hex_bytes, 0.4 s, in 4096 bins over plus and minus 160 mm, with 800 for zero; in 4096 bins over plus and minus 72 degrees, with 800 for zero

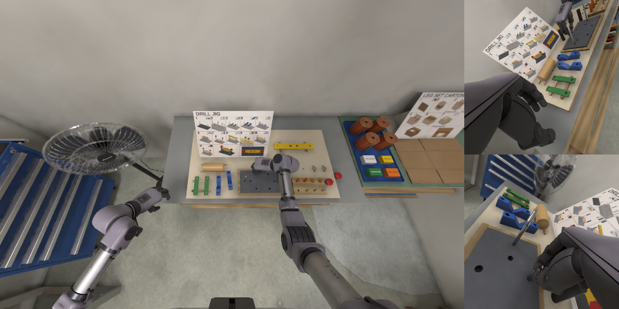R 140 857 276, -11 99 1, -93 -10 34, 0, tips 15 38 124, 21 56 127, 5 49 123, -12 43 55, -28 39 51. L -320 740 90, 0 100 0, -57 0 -82, 39, tips 15 -20 125, 23 -74 125, 5 -75 125, -13 -75 122, -34 -75 110. Base. Head 0 66. Camera 928, 0 91 41, 100 0 0

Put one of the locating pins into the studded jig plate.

7FD7F885B800800800FFF7EC7B981F80684481C8008008008008008007FC8117F680080080080080080095B800800800800800800800800800800800800800800800800800800800800
